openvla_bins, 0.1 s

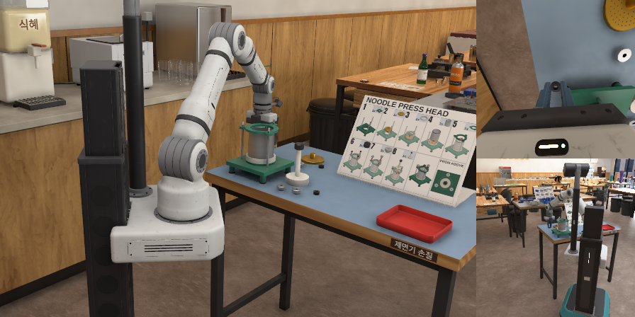R 83 -57 2037, -3 95 30, 75 23 -63, 19. Base. Camera 656, 3 -95 -32

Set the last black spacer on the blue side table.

129 137 133 128 128 128 0 128 128 128
